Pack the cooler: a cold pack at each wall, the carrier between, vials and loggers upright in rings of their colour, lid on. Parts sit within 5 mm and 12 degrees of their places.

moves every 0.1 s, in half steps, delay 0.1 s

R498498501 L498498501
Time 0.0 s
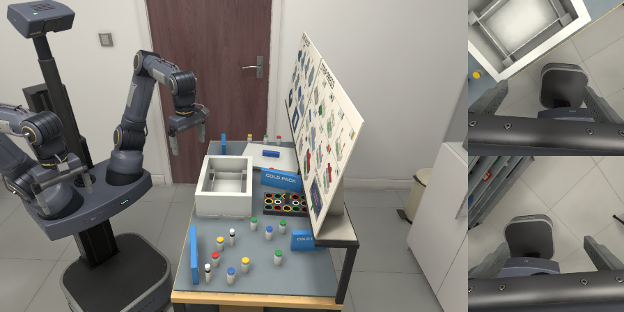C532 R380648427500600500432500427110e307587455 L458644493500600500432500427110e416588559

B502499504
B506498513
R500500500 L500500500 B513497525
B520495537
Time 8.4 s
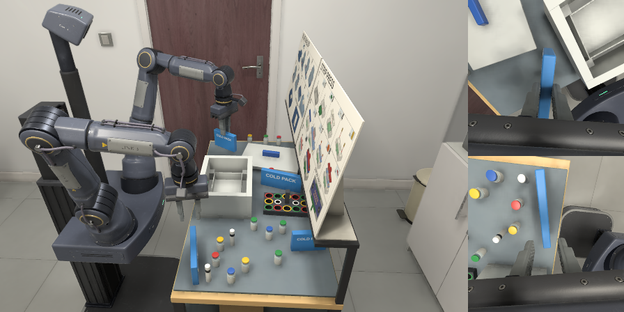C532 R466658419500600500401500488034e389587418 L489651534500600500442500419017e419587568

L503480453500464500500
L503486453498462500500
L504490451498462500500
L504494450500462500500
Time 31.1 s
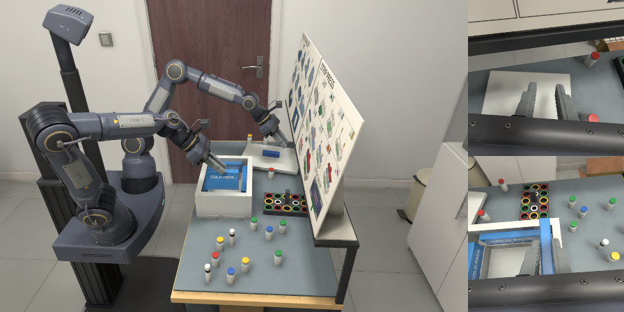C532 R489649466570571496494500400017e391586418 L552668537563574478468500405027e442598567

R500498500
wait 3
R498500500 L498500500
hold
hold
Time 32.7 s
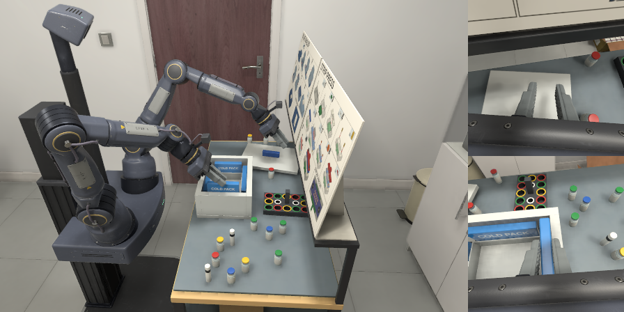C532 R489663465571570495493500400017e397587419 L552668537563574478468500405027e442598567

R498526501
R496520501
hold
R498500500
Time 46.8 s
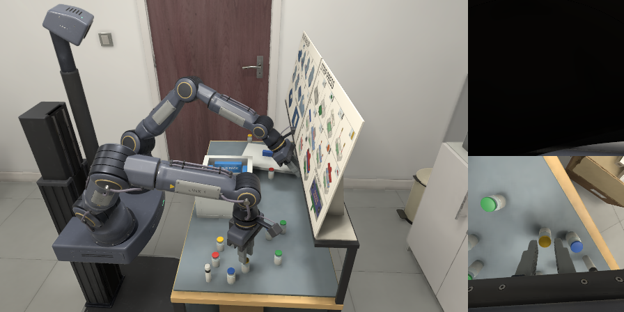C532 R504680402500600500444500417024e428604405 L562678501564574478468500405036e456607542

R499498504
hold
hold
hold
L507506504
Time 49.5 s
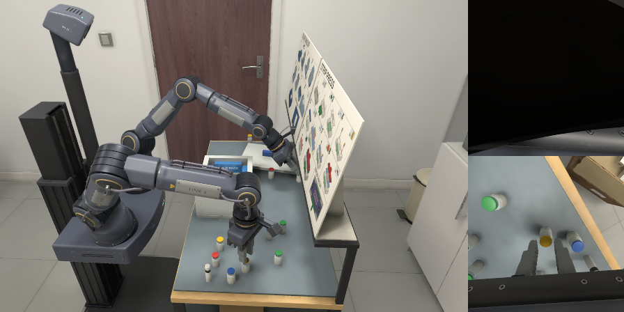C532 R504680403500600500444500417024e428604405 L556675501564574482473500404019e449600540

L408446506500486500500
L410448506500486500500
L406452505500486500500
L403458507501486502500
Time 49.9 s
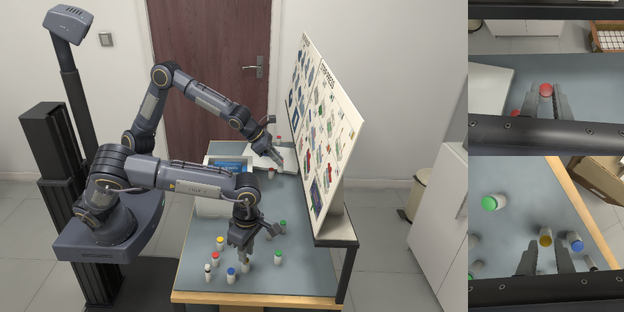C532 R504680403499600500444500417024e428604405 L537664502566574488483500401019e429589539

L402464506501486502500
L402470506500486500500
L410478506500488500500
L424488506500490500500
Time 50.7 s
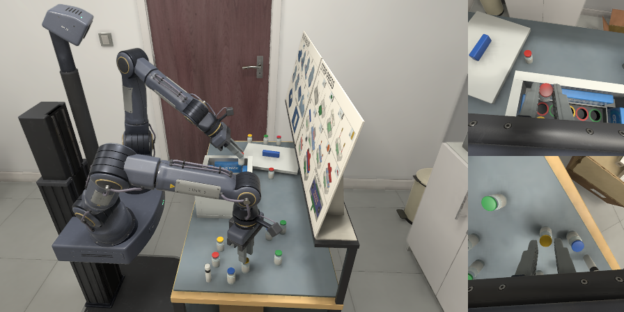C532 R504680403500600500444500417024e428604405 L503660504567574499499500400019e406582545

L489554501
L496546501
L498526501
hold
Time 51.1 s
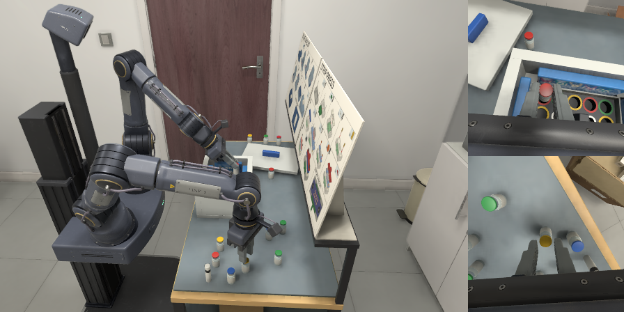C532 R504680403500600500444500417024e428604405 L500672504567574501501500400019e406583536

hold
hold
R498504501500498500512 L499500504
R498510501 L499502504500502500500
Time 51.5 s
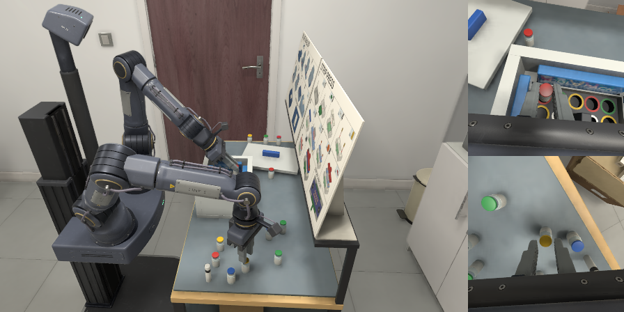C532 R504680403500600500444500417024e428604405 L500673504567574501501500400019e406583536

R498516501 L497508503
R497516503498500500500 L497516503
R497516503e502506492 L498524501
R498512501 L498524501
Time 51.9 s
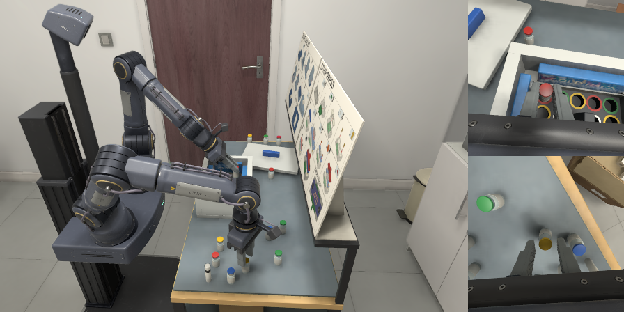C532 R504683403500600500445500417036e428605404 L500675505567574500500500400019e406583533

L498514501
hold
hold
hold
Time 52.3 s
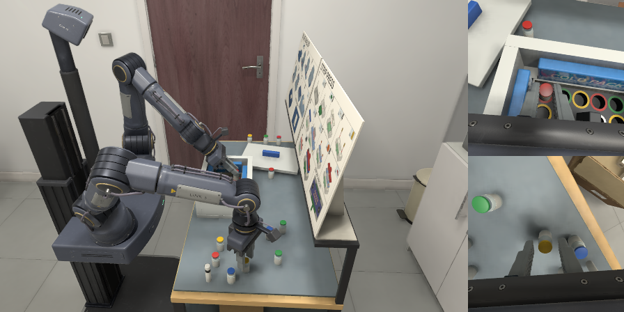C532 R504685403500600500445499417036e428605403 L500678505567574500500500400019e407584531

R500498502500500500464 L500500502502500500510
L500500502502500500505
hold
hold
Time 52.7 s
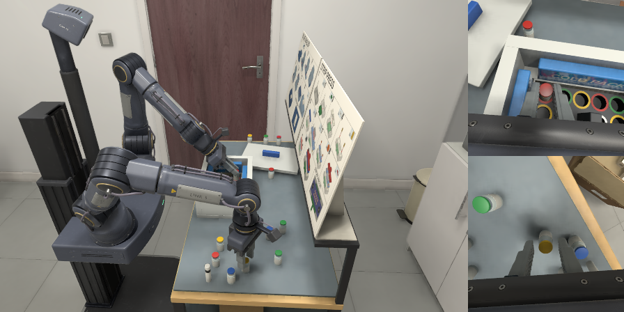C532 R504685403500600500445499417025e429606403 L500678505567575501500501400020e407584531

hold
hold
R497496503 L498494501
R497482503 L498476501500500502500
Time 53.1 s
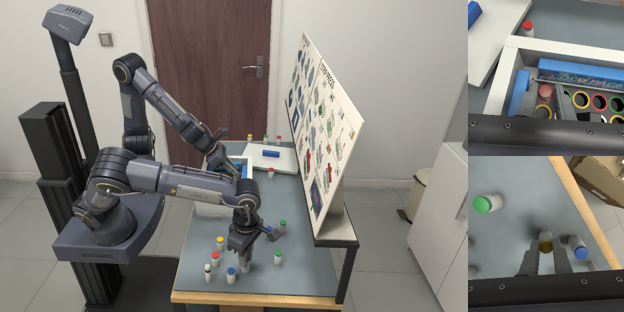C532 R504685403500600500445499417019e429605403 L500678505567575501500501400024e407584531

R496466507500498500500 L498454501499500504500
R493454527500492500500 L501438511498500508500
R488448547500488500500 L509432523499502512500
R485442562500488500500 L525448549499502514500
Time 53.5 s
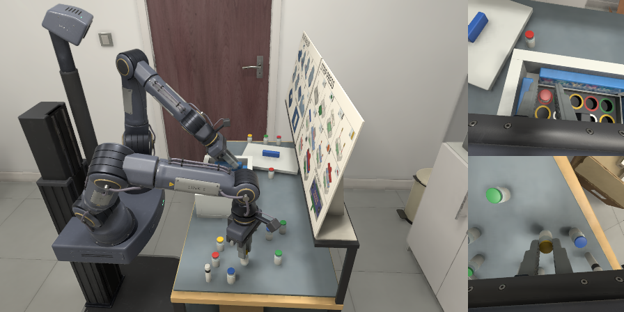C532 R503676408500600500449500414019e426602406 L501666507562578500499501400024e407582546

R483440570500486500500 L541470574499502514500
R484442574500486500500 L549488584501502513500
R483446578500486500500 L551498587501502513500
R480452582500486500500 L552504589501502513500
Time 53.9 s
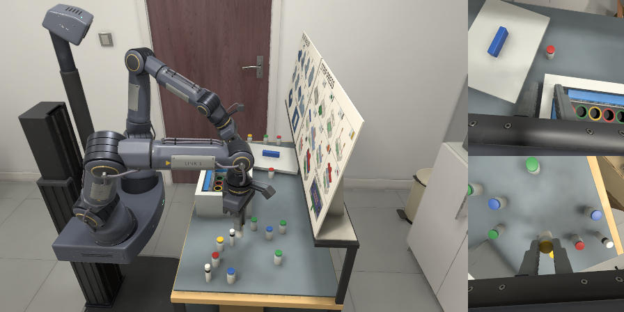C532 R500664424500600499458500409019e423598411 L511662524553585499498500400024e413583554

R479456583500486500500 L552510589501502513500
R479462585502484500500 L551516587501502513500
R478468587502484500500 L549520584499502512500
R478472589500486500500 L549522586500502510500
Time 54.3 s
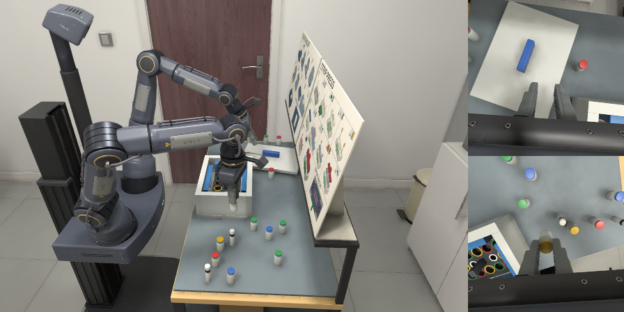C532 R496657440500600500467500405019e422595415 L521665540546589499497500400024e421586556

R478476589500486500500e514500520 L549524586501502511500
R478486589500484500500e518502519 L549526584501502513500
R478498587500484500500 L550526582501502513500
R480522582500486500500 L549524584501502513500
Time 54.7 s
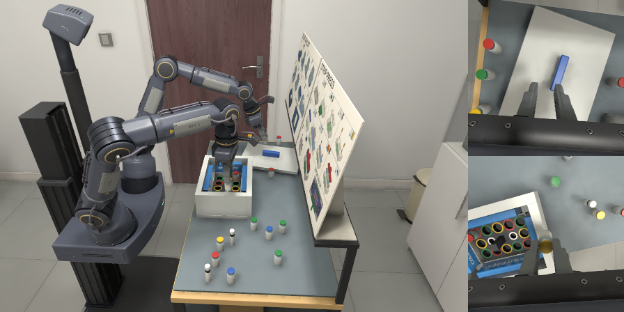C532 R491653462500600499480499402019e425594421 L534672561536593498495500400024e438594559

R482546572502486500500 L549524584501502513500
R487566550502484500500 L549526584501502511500
R493574527500486500500 L546524580501502511500
R495566511500490500500 L535516564500500508500
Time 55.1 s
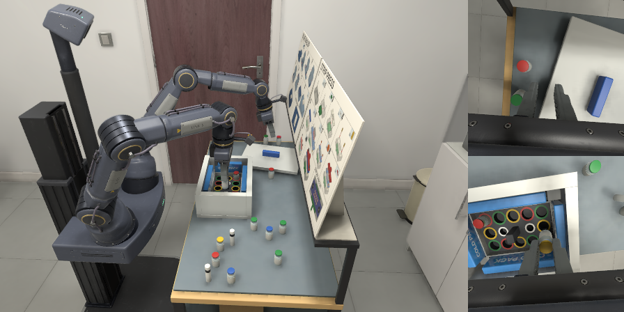C532 R489666473500600499490499400019e430596424 L545677579527596498493500400024e454607564

R496548501 L528512546500500506500
R497522497 L513502522
R499506498500498498500 L502500507
hold
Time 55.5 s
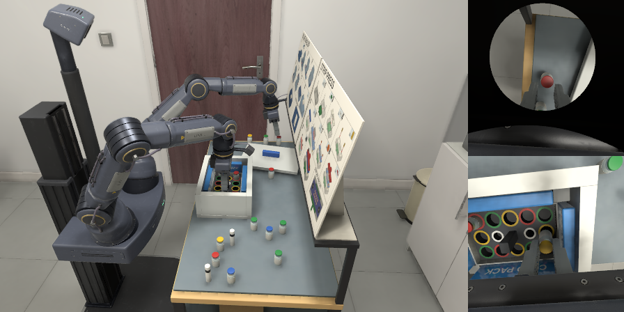C532 R489673474500600500493500400019e431597423 L549679586524597498493500400024e460614567

R499498498500500500500
hold
hold
L497496497
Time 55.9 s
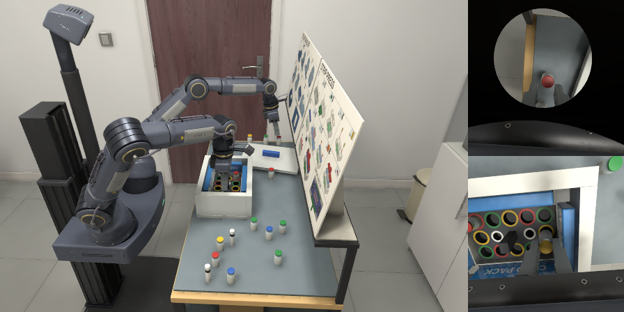C532 R489673474500600500493500400019e431597423 L549679586524597498493500400024e459614567

R499500496 L497496495
hold
hold
hold
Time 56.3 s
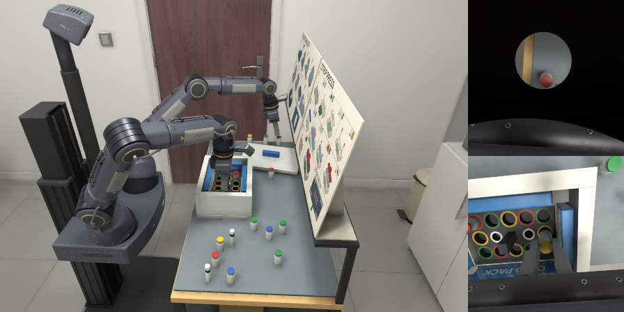C532 R489673473500600500493500400019e431597423 L549679585524597498493500400024e459614567

R498502501 L500506498500500500513
R496508501 L502514499
R498516500 L504518499
R498520500 L505518497
R498524500 L505516497
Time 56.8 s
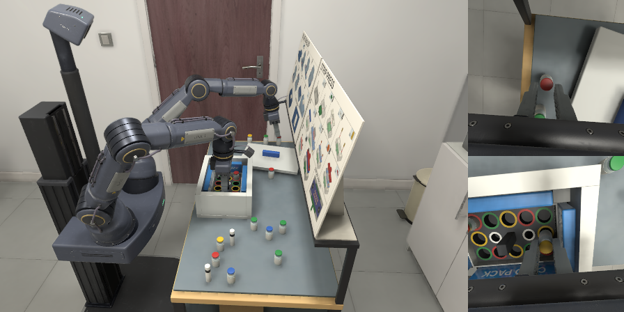C532 R489676473500600499493499400019e432598423 L550682585524597498493500400031e461616567

R496524499 L504512499
R496514499
R498504500
hold
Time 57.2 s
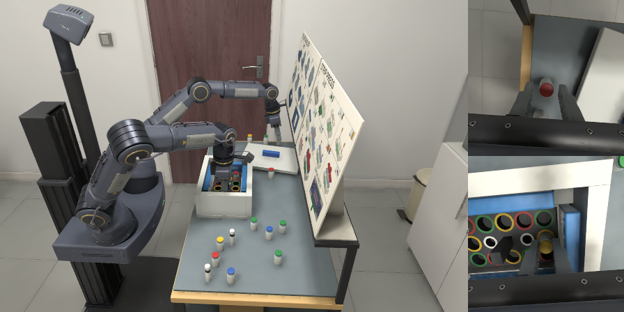C532 R489680473500600499493499400019e433598423 L551685585524597498493500400037e462617567

L499498498
R498498500500500500510 L499498498500500498463
R498498500500500500505
L496498499500500500500
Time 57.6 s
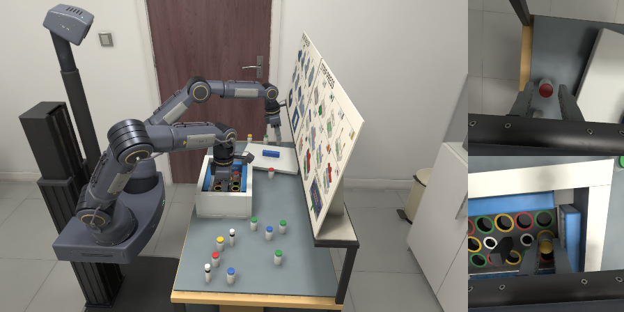C532 R489680473500600499493499400019e433598423 L552685585524597498493500400037e462617567

hold
hold
L498498500
R498496500 L497496497
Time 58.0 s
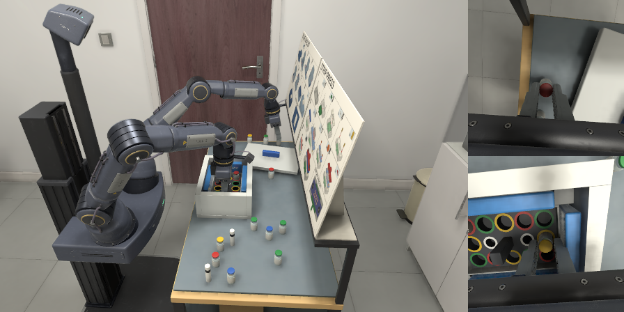C532 R489680474500600499493499400024e433598423 L551685585524597498493500400019e462617567

R498484500 L489480487
R499468498 L480462474
R497452497e493496496 L464446456
R496446493 L451444440
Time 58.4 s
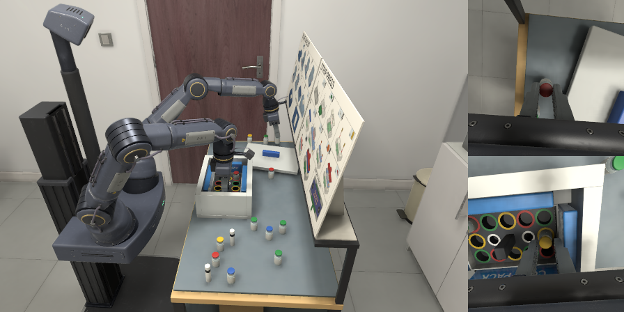C532 R489674474500600500493500400024e431597423 L547678579524597498493500400019e457610564

R496444476 L443448430
R496448460 L440456425
R494464443 L439462423
R492482432 L437466421
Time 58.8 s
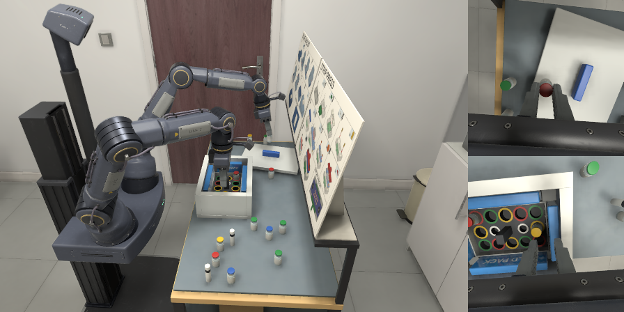C532 R488663465500600500493500400024e425595420 L535668564525597498493500400019e443597559

R492498426 L437468421
R493510422 L437470421
R491520421 L435472420
R492524424 L437472422
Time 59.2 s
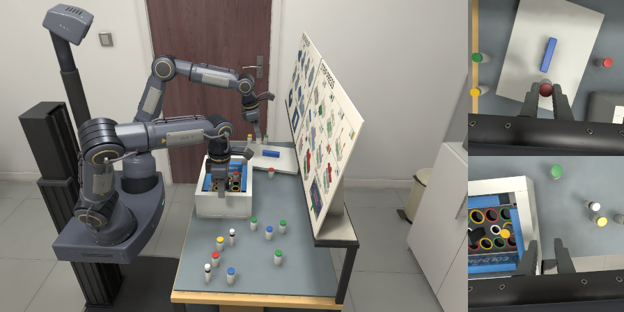C532 R487665449500600500493500400024e417593415 L521662546525597499493500400019e430589557

R492524424 L437472421
R492524426 L437474421
R492526426 L435478420
R492526426 L435482422
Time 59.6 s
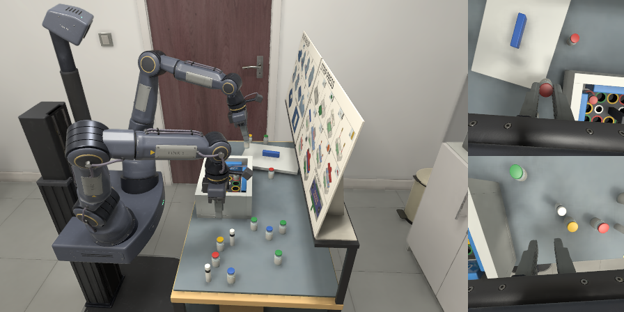C532 R485670434500600500493500400024e413593412 L509657531525597499493500400019e422586556

R492526426 L435490420
R492526426500500500500e489508479 L435500420
R491524428 L439518423500500502500e483494479
R492522432 L440536425
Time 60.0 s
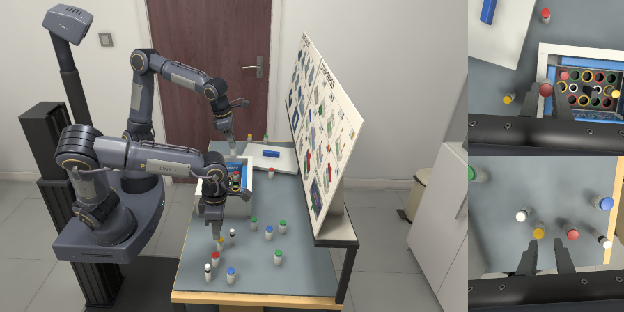C532 R484677416500600500493500400024e409594407 L494657512524597499493500400019e415584554

R494516449 L447554433
R496512466 L452562443
R498506483 L465554460
R497500495 L476544473
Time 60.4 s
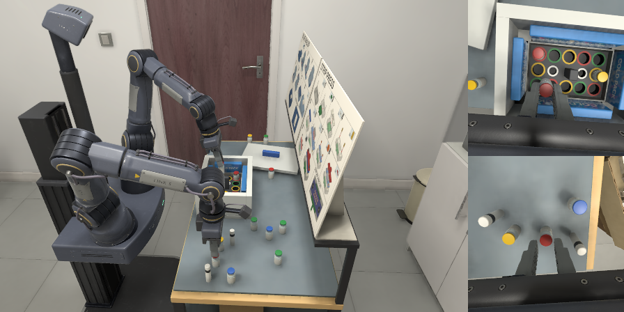C532 R483680407500600500493500400024e409595406 L484670499524597499494501400019e415584548

L488524489
hold
L498498501
hold
hold
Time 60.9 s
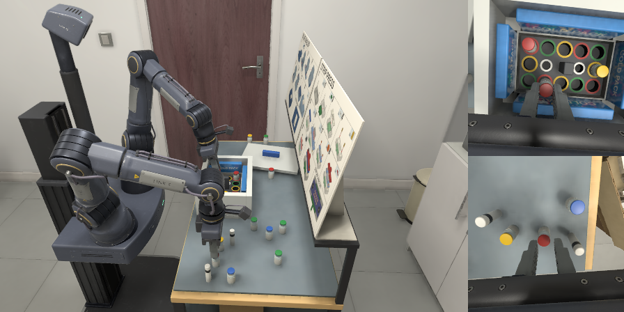C532 R483680407500600500493500400024e409595406 L482673498524597499493500400019e415584546

hold
R499498504 L499498504
R499498506
hold
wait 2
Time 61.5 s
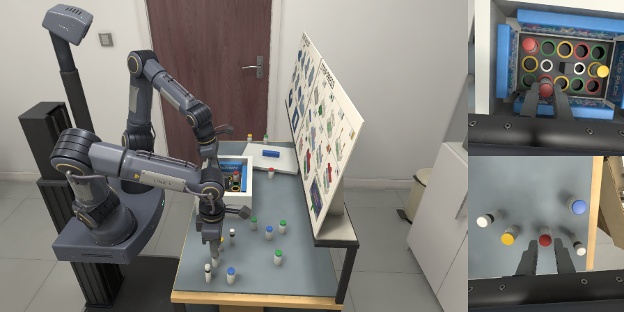C532 R483680408500600500493500400024e409595406 L482673498524597499493500400019e415584547

R498504501500500500513 L500506502
R498512501 L499516504
R498516501 L499522504
R498516501 L498524501500502500500
R500514502 L498522501
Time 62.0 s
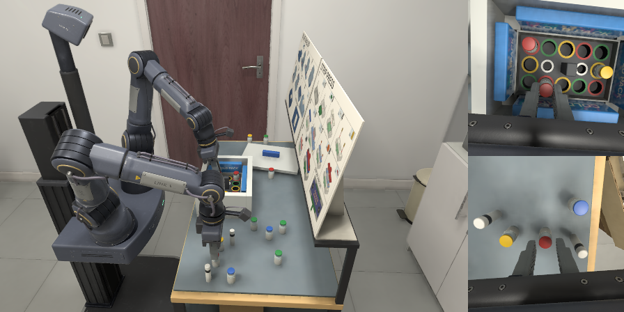C532 R483683408500600500493500400037e410596405 L483677498524597499493500400019e417584545

R500510502 L498520501
R497504503 L498512501
hold
R498498501
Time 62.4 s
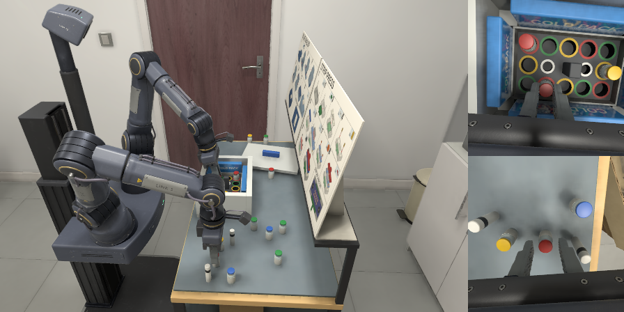C532 R483685408500600500493500400037e410596405 L483680498524597498493500400019e417584544

hold
R500498502500500498463 L500498502500500500510
L500498502500500500505
R498498501
L498500501
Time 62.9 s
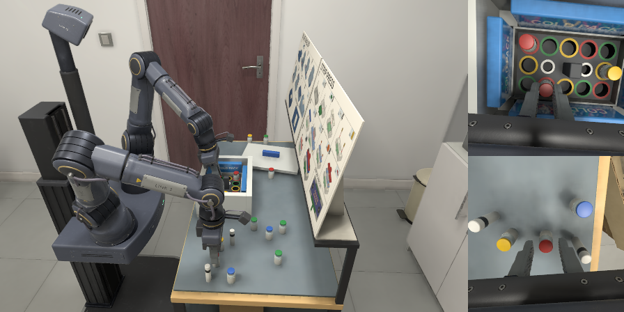C532 R483685408501600500493500400037e410596405 L483680498524597499493500400029e417584544

hold
hold
R498496501 L498494501
R499480506 L499476504
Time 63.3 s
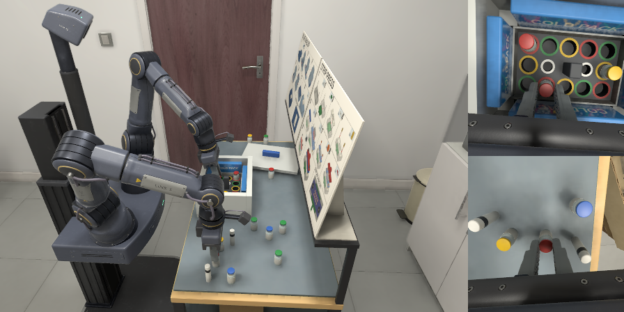C532 R483685408501600500493500400019e410596405 L483680498523597499493500400024e417584544

R500462510 L501452511
R497442522 L508432527
R498428534 L516420545500500502500
R496428549 L520432567500498506500
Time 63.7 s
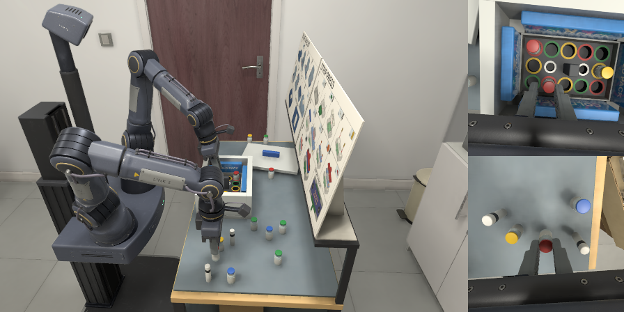C532 R483675411501600500493500400019e407593408 L484669502523597498492500400024e414583552

R496434559 L527452581500498506500
R495444571 L533474593500500506500
R495456577 L532498595500500506500
R496464583 L534514597500500506500
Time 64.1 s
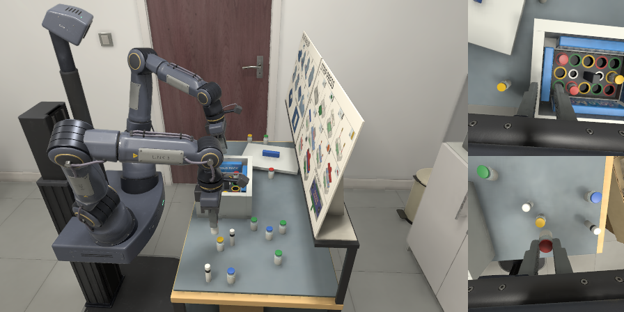C532 R482663423501600500493500400019e405591411 L490660517519598498493500400024e413584557

R496470583 L532522595500500506500
R496474583 L531526592502500507500
R495474585 L531526592502500507500
R495476587 L532526595500500506500
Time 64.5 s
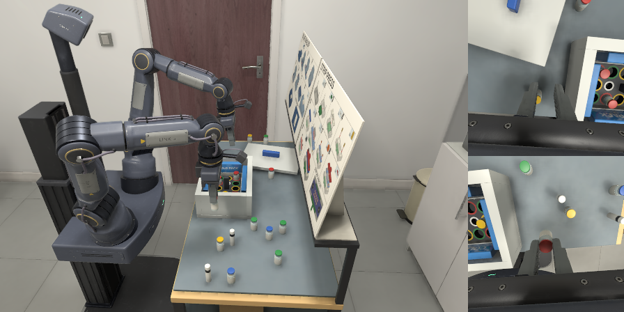C532 R482656443501600500493500400019e409591414 L498665540513599499493500400024e418586560

R494480589 L534526595500500506500
R494490589e541508516 L532526595500500506500
R495502585 L532526595500498506500
R494526573 L532526595500498506500
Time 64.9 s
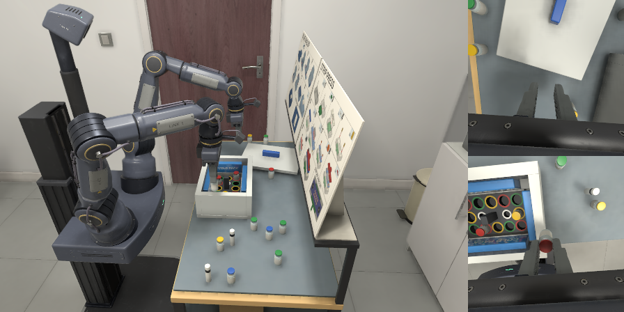C532 R481653462501600500493500400019e417592418 L506671561508600499493499400024e428589562

R496550559 L532526595502500507500
R497568538 L533526593502500507500e560534507
R497574522 L532524588500500506500
R496562509 L524520570
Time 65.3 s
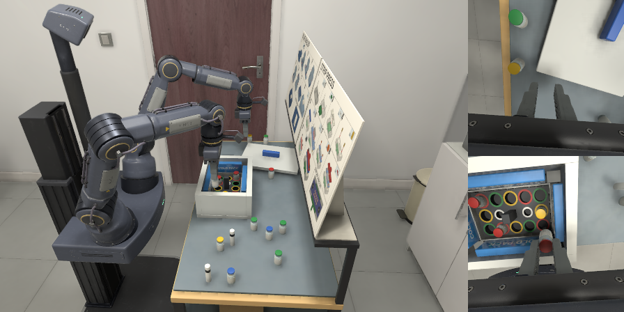C532 R481665473500600500493500400019e424594421 L514677581502600500493500400024e441597564

R497542503 L514514551501500502500
R498522500500500500500 L508506527
L502500507
hold
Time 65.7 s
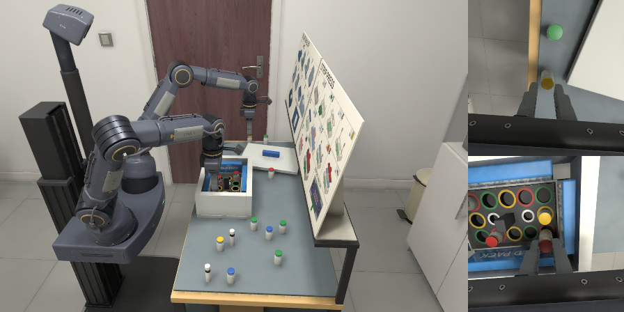C532 R481673475500600500493500400019e426595421 L517680591500600500493500400024e445600566

hold
hold
hold
R499500498
R497500495 L497498497
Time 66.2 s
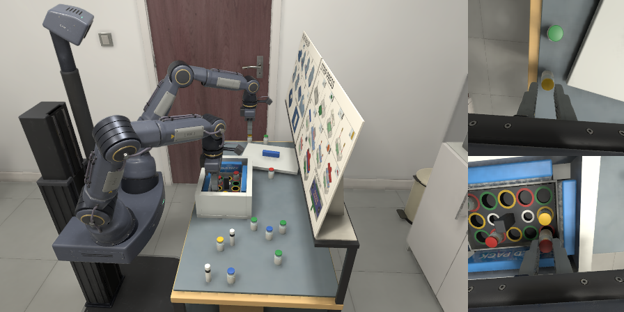C532 R481673474500600500493500400019e426595421 L517680590500600500493500400024e445600566

hold
L499498498
hold
hold
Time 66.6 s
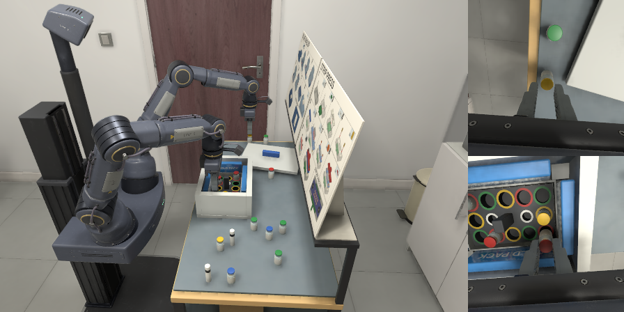C532 R481673474500600500493500400019e426595421 L517680590500600500493500400024e445600566

R498512500 L499508498500500500513
R500526500500500502500 L499518498
R500532500 L499524498
R498530500 L499520498
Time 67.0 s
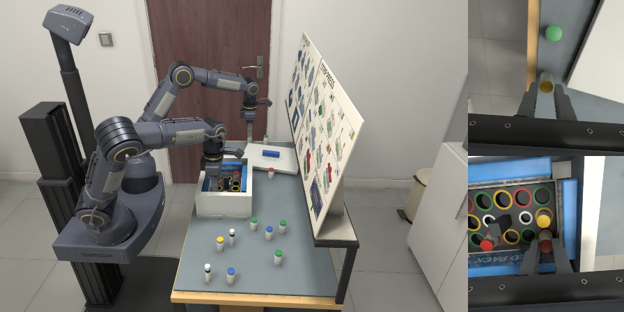C532 R481678474499600500493500400019e428596421 L517684590500600500493500400024e446601566

R496518499
L496502499
hold
L498498500
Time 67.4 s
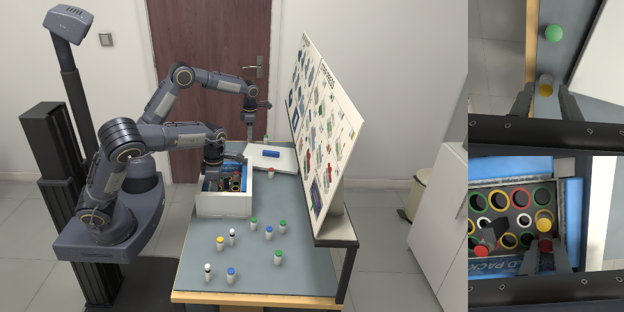C532 R481680474499600500493500400019e429596422 L517685590500600500493500400037e446601566

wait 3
R499500498500500500510 L498498500500500500463
R499500498500500500505
hold
R498498500
hold
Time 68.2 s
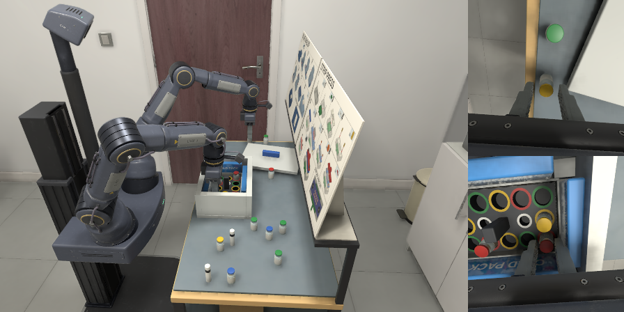C532 R481680474499600500493499400024e429596422 L517685590500600500493500400026e446601566

hold
hold
hold
R498488500 L498486493
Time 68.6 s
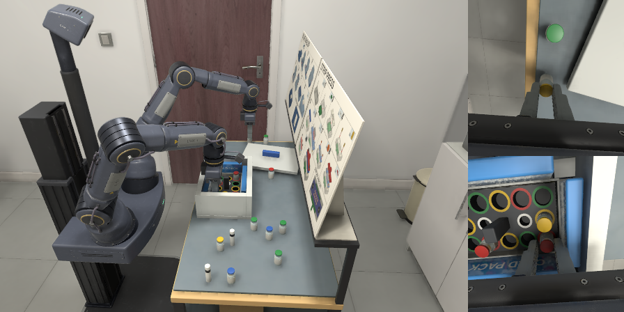C532 R481680474499600500493499400024e429596422 L517685590500600500493500400018e446601566

R498470500 L494466484
R501448494 L489442470
R507428487 L484420455
R517424473 L480418439
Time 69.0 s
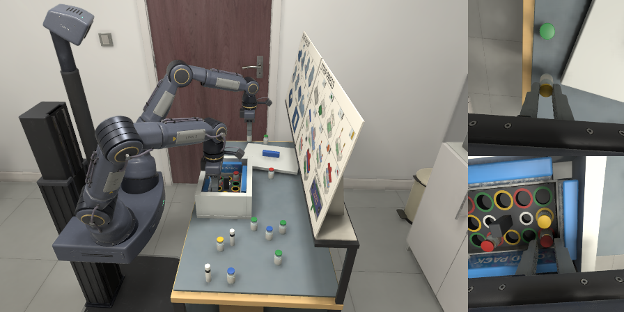C532 R481674474499600500493499400024e427595421 L516678587500600500493500400018e443598565

R529434458e493502486 L476428424
R539458444 L472448413
R548482432 L470462404
R551504428 L469474402
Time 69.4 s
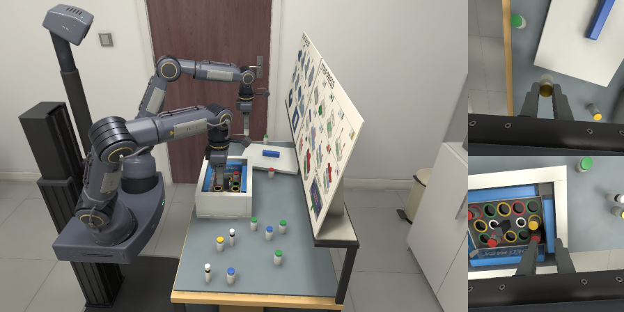C532 R489660464499600500493500400024e425596418 L510662568500600500493500400018e432591560

R551516426500500498500 L468482397
R551524428 L468486397
R550526430 L469488400
R550528432 L469486400
